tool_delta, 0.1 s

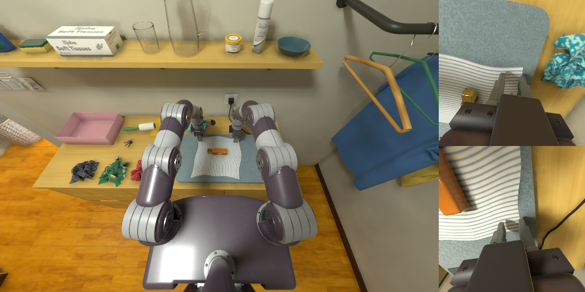R 105 780 556, 1 100 0, 4 0 100, 30. L -123 780 563, 1 100 0, 4 0 100, 30. Base. Head 0 57. Camera 1722, 0 84 54, 100 0 0

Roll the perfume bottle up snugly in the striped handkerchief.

R500500508499501499500 L499500508500500500500 B500500500
